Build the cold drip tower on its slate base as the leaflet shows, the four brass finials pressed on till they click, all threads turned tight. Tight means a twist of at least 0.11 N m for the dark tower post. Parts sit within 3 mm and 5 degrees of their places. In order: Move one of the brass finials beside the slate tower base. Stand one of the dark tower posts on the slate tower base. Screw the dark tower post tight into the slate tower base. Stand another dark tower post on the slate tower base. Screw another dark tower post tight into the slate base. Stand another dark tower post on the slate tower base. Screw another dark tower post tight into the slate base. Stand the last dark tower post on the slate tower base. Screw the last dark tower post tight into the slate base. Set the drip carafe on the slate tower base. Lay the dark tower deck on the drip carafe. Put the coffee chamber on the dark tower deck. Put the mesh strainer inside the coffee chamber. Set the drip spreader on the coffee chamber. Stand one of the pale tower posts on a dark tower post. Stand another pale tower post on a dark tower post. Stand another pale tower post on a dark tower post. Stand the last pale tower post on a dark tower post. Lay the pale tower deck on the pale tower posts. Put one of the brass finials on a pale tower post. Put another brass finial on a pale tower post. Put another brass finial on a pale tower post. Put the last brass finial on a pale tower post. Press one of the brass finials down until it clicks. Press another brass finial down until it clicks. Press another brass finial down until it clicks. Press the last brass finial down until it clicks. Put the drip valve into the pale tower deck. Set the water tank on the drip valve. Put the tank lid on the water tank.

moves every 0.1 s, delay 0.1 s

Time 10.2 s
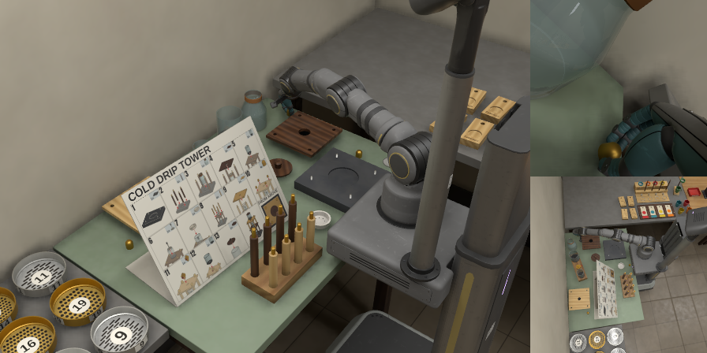C539 R518808709524597509465500594015t513525604i520553605m505553605e550735615

R501494500t503528487i498484494
R501486499t502523490i498485495m500490496
R502474495t502516494i499488496m500493498
R505464488t501515494i498489496
R511457477t501512496i499491497m500495498
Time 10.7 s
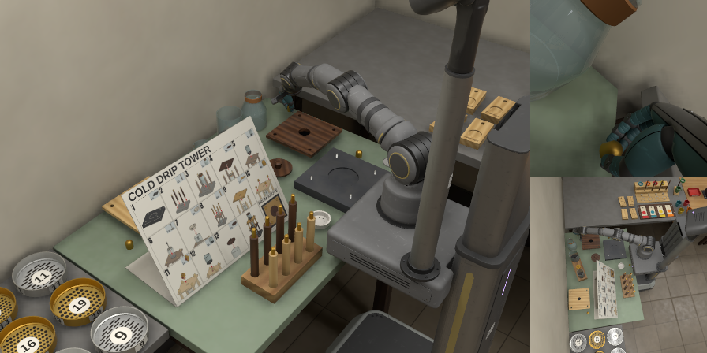C539 R518803708524597509465500594012t513528603i520553605m505552604e550731615

R515455467t501509497i499493498m500496499
R518455461
R519456459t501510497i498493498
R518459461t501511497i498492498
R516463465t501512496i498491497m500494498
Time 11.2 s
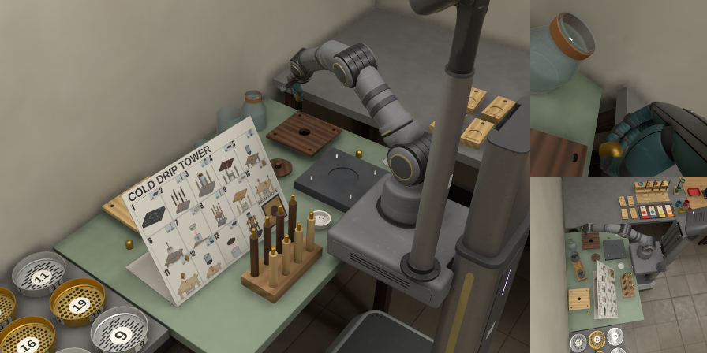C539 R525783694524597510465499593013t513527604i520553605m505552604e552705602

R512472474
R508481483
R504491491
Rt501508498i499494499m501498499
hold
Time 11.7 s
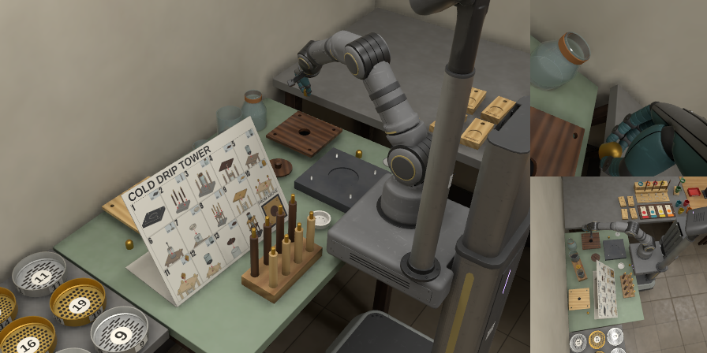C539 R529774684524597509465500594012t513526604i520552605m505551604e557693592

Rt500507498
Ri499495498m500498499
Rt500505499m500499500 B499500500
Ri500496499 B490499500
Rt501505499 B477497499
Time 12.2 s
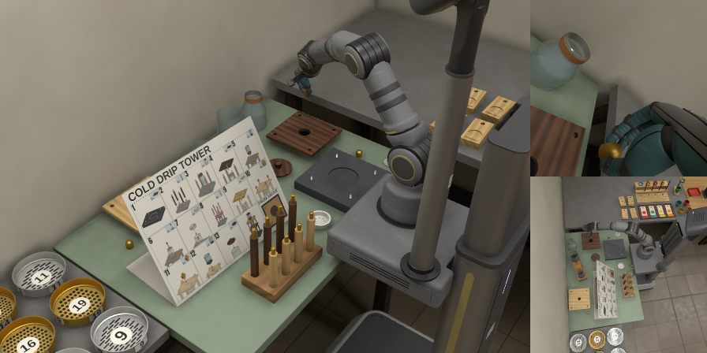C539 R529774684524597509465500594014t512526604i520552605m505552605e557693592

R502498499t501507499m500498499 B466495498
Rt501506499 B467495498
Rt501504499i499497499m500499499 B479496499
Rt501503499
hold
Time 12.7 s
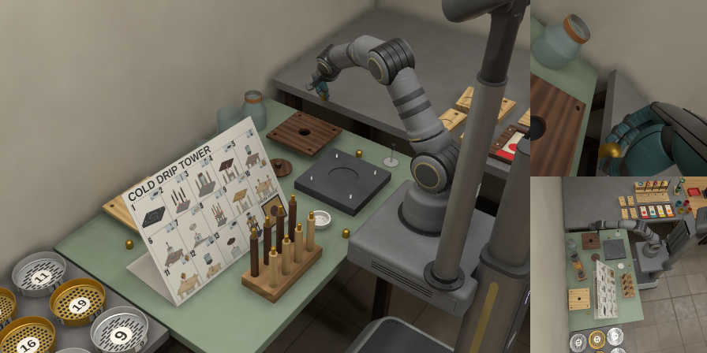C539 R542773677524597509465500594014t512525604i520552606m505552605e568693585

hold
R501499500t501504499
Rt501505499
Rt501506499i499496499
hold
hold
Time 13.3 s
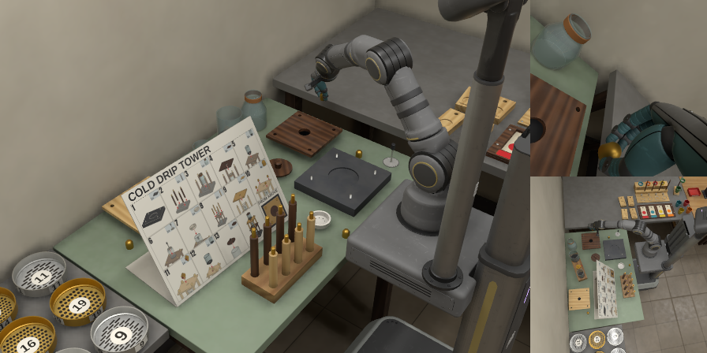C539 R541774678524597509465500594014t513525604i520552606m505552604e568693586

R500501500t501504499
R500506500i499497499m500499500e500506500
R500514500t501503499e500514500
R500523500e500522500
R500530500e498527501
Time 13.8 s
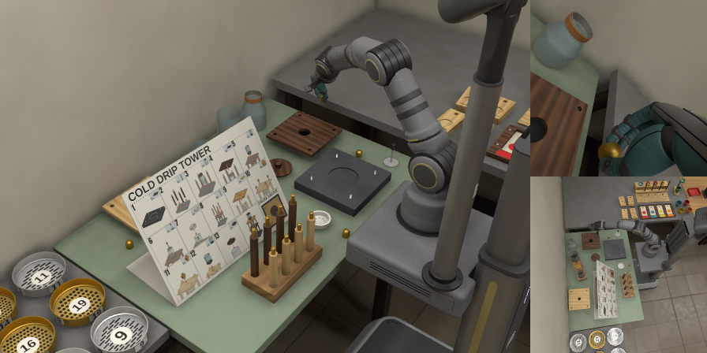C539 R541776678524597509465500594014t513525605i520553606m505552605e568695586

R500530500e498527501
R500527501t500505499i500496499e499526501
R500523501t500506499e501524500
R500523500e501524500
R500520500e502523499
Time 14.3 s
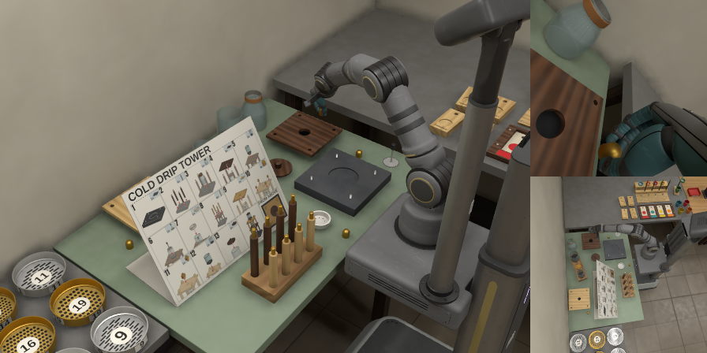C539 R541788678524597509465500594014t513525604i520552606m505552605e568706586

R500513500t501503499e502518498
Ri499497499
hold
hold
Rt501504499
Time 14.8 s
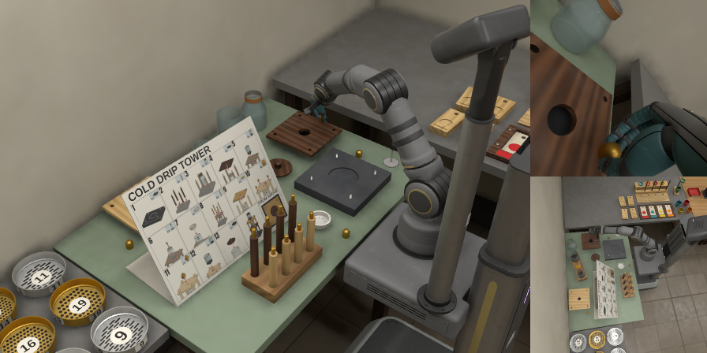C539 R541793678524597509465500594014t513525604i520552606m505552605e568713586

Rt501506499i499496499
hold
R498500496500499500500
R495500491500497500500
R489499479500493500500t500504499
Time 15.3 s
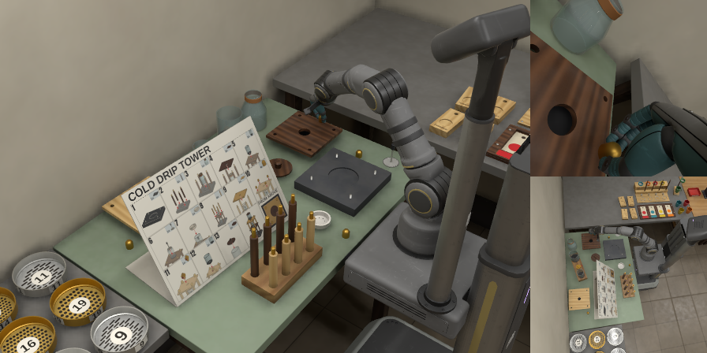C539 R541794678524597509465500594014t513526605i520553606m505552605e568713585

R482499467500488500500t500503499i500497499
R476499454500484500500
R471499447500482500500
R469500444500481500500i499497499
R469500444499481500500t501505499i499496499
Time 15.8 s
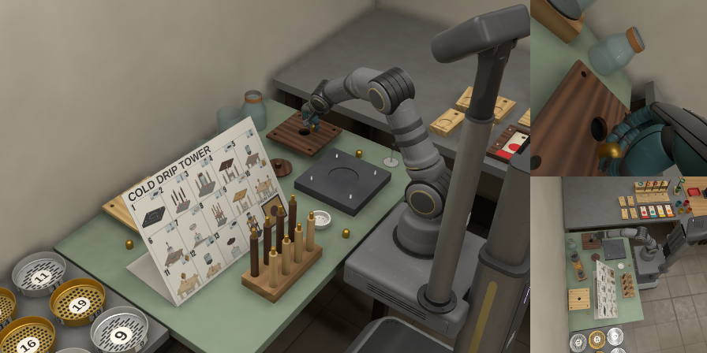C539 R533793663522596514449500586014t513525604i520552605m505552605e571707577

R470500444499480500500t501507498i499495498m500498499
R470500443499480500500t501509498m500497499
R470501443499480500500
R469503443499481500500t501510497i499494498m500496499
R470505444499481500500t501510497i499493498
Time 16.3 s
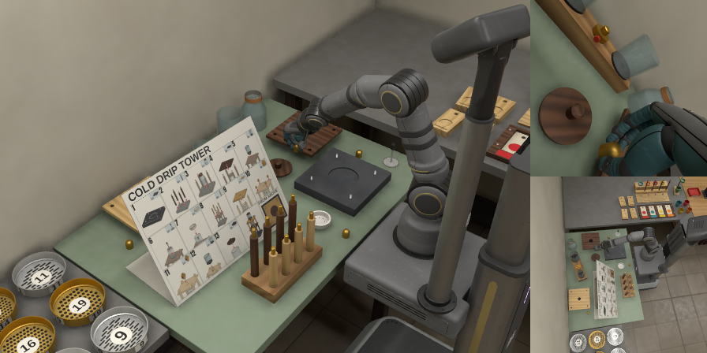C539 R519793638517596520425500567013t513526604i520552605m505552604e575702566

R470508445500481500500t501507498i499495499m500498499
R475514453500483500500t501505499
R480521463500487500500i499496499m500499499
R488524477499492500500t500504499
R494522488m500499500
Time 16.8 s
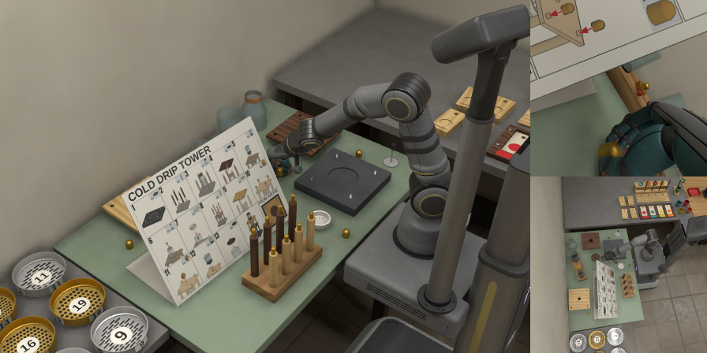C539 R507798616512596524410500544014t513526604i521552605m506552604e574701560

R498514497
R500507500500499501500i499497499
Rt501504499
hold
hold
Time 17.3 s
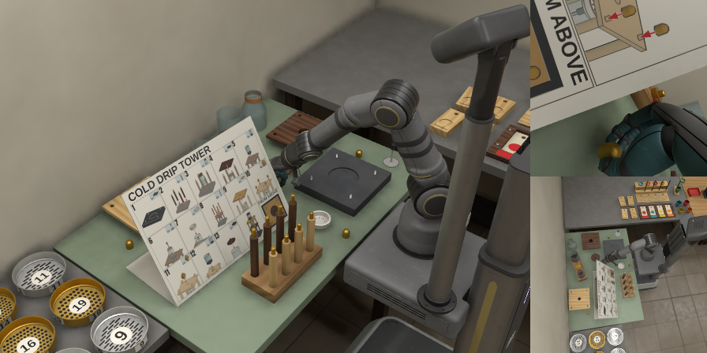C539 R505804613510597524409500541014t513525604i520552605m506552605e569704558

hold
Rt501505499
hold
R500501501
Rt500505499
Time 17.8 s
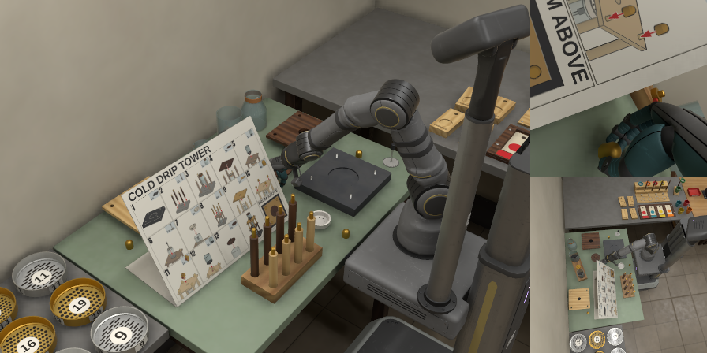C539 R505804613510597524409500541014t514525604i520552605m506552605e569704558

hold
hold
R501503501
R501506501t500504499
R501509501
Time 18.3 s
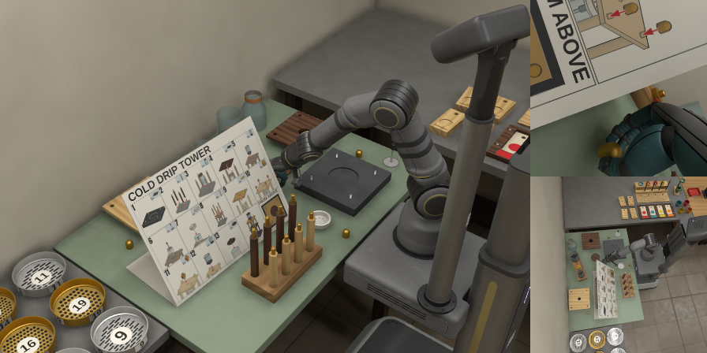C539 R505805613510597524409500541014t513525605i520552605m506552605e568704558

R500509501
R500506501
R500503501
hold
hold
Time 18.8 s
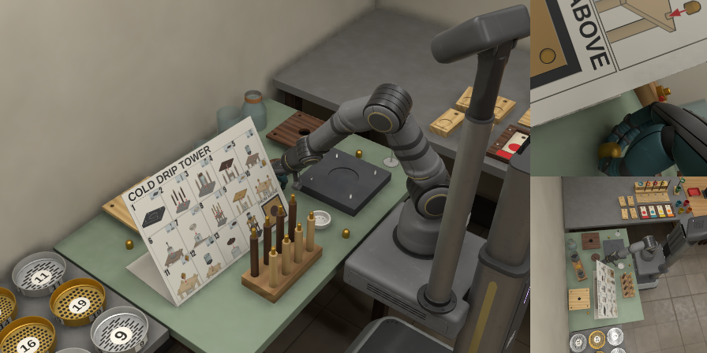C539 R505808613510597524409500541014t513525605i520552605m506552605e565706556

hold
Rt500502500i500498500m500499500
Rt501500500i500499500m500499500
Rt500499500i500501500m500501500
Rt500498500i500502500m500502500
Rt500498500i500503500m500503500
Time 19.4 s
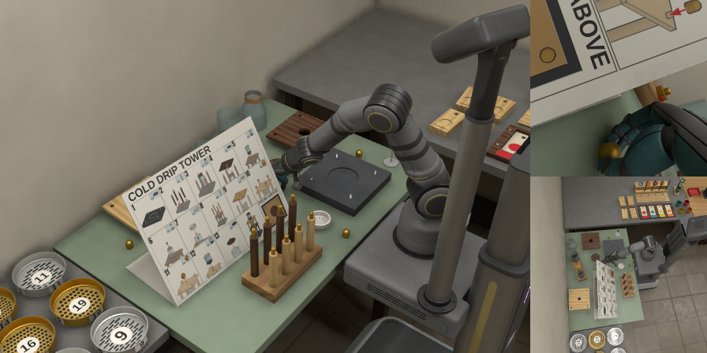C539 R506808613510597524409500541016t513524605i520553606m506552605e565706556

Rt500497500i500503500m500504500
Rt500493500i500508500m500508500
Rm500508500
hold
hold
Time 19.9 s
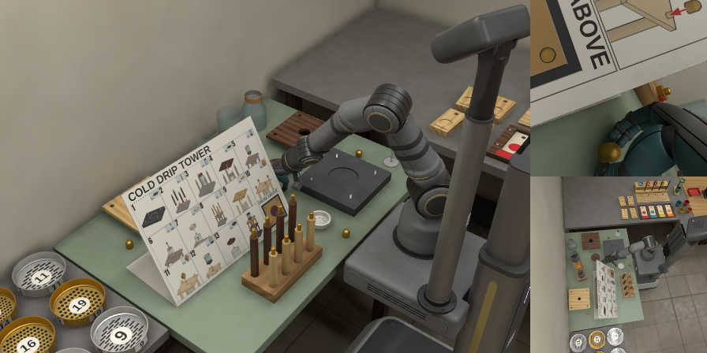C539 R506808613510597524409500541031t513517605i521561606m506561605e565706556

hold
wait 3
R500496500
R500489500
R500478500
R500466501
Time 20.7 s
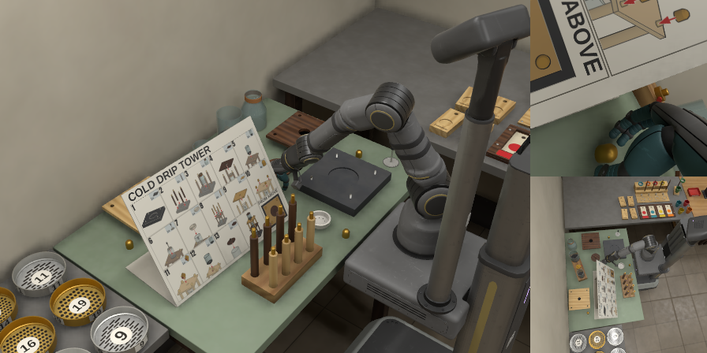C539 R505806613510597524409500541034t513516605i521562606m506563605e566705557

R500453501499499500500
R501442502499497500500
R501435501498495500500
R500433500498494501500
R499433499498493501500
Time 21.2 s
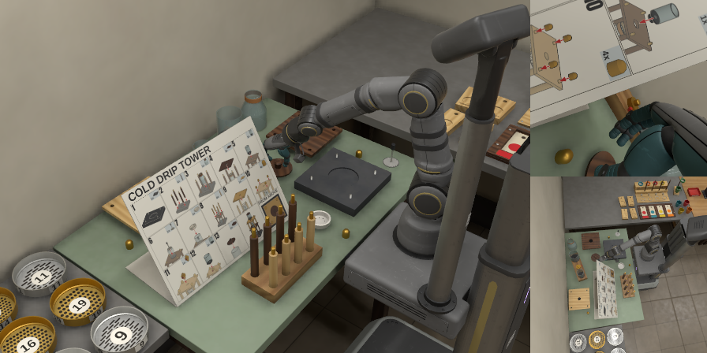C539 R506783613509597523407500538034t513516605i521562606m506563605e584699561

R500433500498493501500
R500433498497493501500
R501433495497492501500
R502437485496489501500
R505443472496486501500
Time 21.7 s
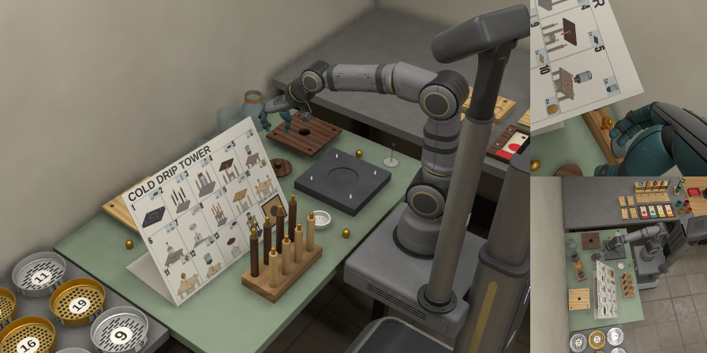C539 R506753612505598520404499527034t513516605i521562606m506563605e594697557

R507455459494483501500
R509469447494481502500
R509484440493480502500
R510495436493480501500
R510504436492480501500
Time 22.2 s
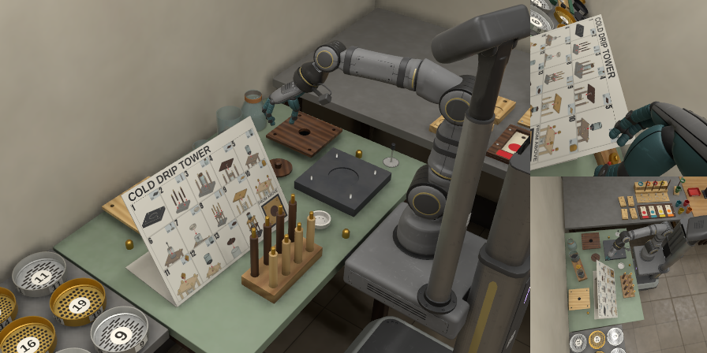C539 R509737591498599513400498500034t513516605i521562606m506563605e604697552

R510511436492480500500
R509520440493482500500
R508531447494483500500
R507541457495486500500
R505548468495489500500
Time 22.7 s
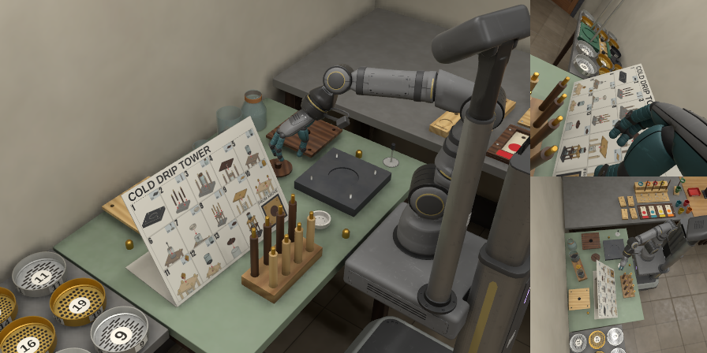C539 R513745564495600502404496473034t513516605i521562606m506563605e614699550

R504544479497493499500
R502535490
R501521497499499500500
R500510500
hold
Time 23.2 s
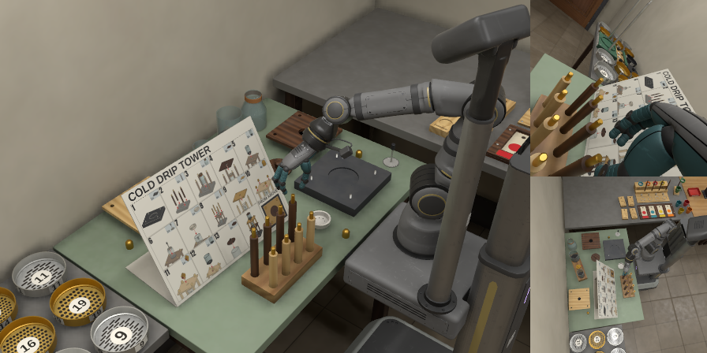C539 R514761556495600498407495465034t513516605i521562606m506563605e614699551

hold
hold
R500505501
R500510500
R500518500
R500522501
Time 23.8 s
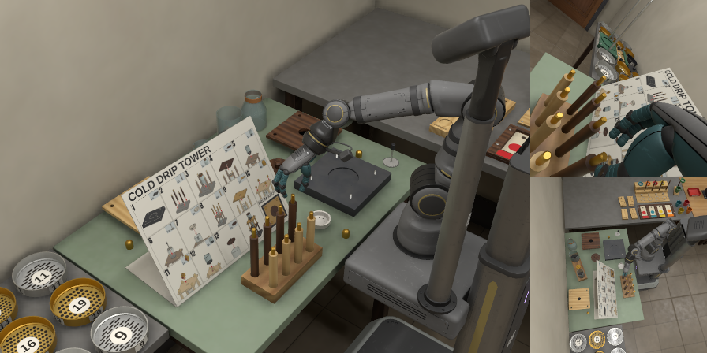C539 R515763556495600498407495465034t513516605i521562606m506563605e614699552

R500526501
R500526501
R500523501
R500517501
R500509501
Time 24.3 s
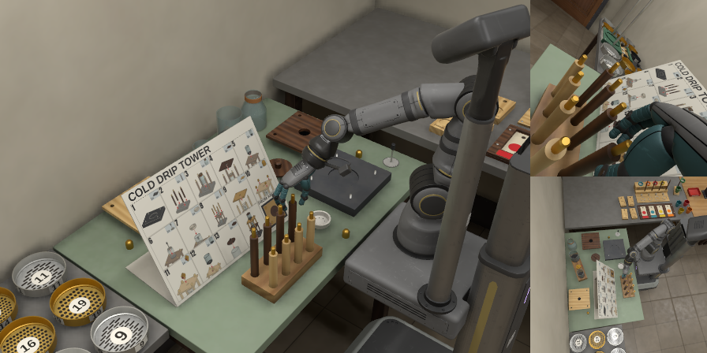C539 R514774556495600498407495465034t513516605i521562606m506563605e611698553

hold
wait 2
Rt501510500i497490500m498490500
hold
Rm498491500
hold
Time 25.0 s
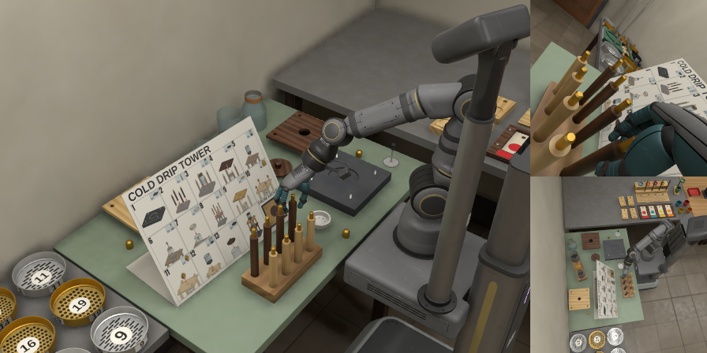C539 R514776556495600498407495465021t514522605i518556606m504556605e610698554

Rt500503499i500498499
Rt500504499i500497499
Rt500506498i500496498
Rt500507498i500495498
Ri500494498
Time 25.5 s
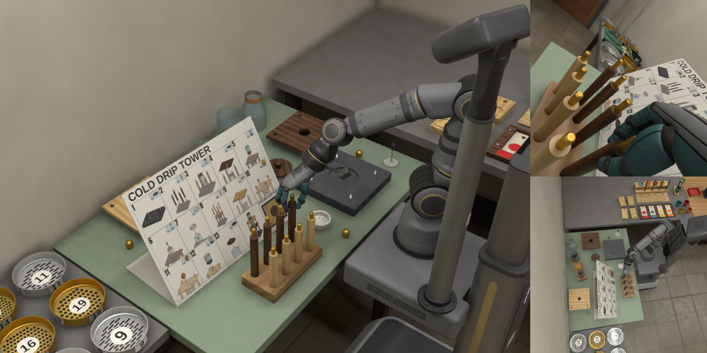C539 R514776556495600498407495465015t514525605i518553605m503553605e610698554

Rt499507498i500493498
hold
hold
R500494501
R500487501
